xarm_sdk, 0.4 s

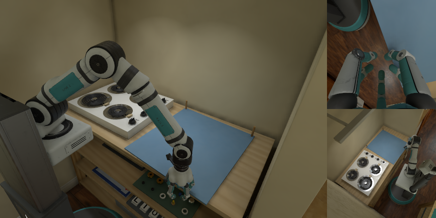R 237 -517 16, -1 1 -100, 10 -99 -1, 43, tips 0 -30 147, 24 -9 145, 16 24 146, -17 24 147, -29 -9 146. Base. Camera -275 -739 761, 74 44 -51, 52 -85 2
arm.set_servo_cartesian([237.0, -517.1, 16.4, -179.5, 0.4, 5.7])
arm.set_gripper_position(231)
arm.move_thumb(0.0, -30.0, 146.8)
arm.move_index(24.4, -9.0, 145.4)
arm.move_middle(16.0, 23.7, 145.7)
arm.move_ring(-17.5, 24.2, 146.7)
arm.move_little(-28.5, -9.4, 146.5)
base.move(0.0, 0.0, 0.0)

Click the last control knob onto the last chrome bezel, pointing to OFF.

arm.set_servo_cartesian([252.6, -522.2, 15.7, -179.6, 0.1, 5.7])
arm.set_gripper_position(257)
arm.move_thumb(0.0, -30.2, 146.8)
arm.move_index(38.0, -7.9, 148.5)
arm.move_middle(24.7, 26.6, 148.4)
arm.move_ring(-17.5, 24.0, 146.7)
arm.move_little(-28.2, -9.4, 146.3)
base.move(0.1, 0.0, 0.0)
